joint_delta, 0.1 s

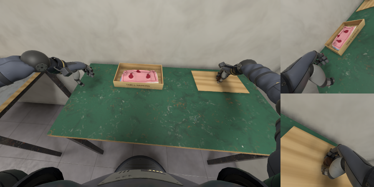R joints 73 53 -85 41 83 -40 11, 673 -574 26, 0 0 -100, 95 -32 0, 27, tips 16 24 124, 21 66 125, 4 65 125, -13 67 122, -28 68 109. L joints 104 74 -108 114 79 -44 19, 531 290 162, 8 -4 -100, -90 43 -9, 54, tips 15 -12 125, 21 -81 125, 4 -82 125, -13 -82 121, -28 -84 109. Torso joints 675. Base. Head 0 52. Camera 125 0 559, 61 0 -79, 0 -100 0

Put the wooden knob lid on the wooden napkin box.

R500501500501500500501492t499504500i500495500m500495500r500494500l500495500 L500500500501500500500501t500500500i500500500r500500500l500500500 B500500500
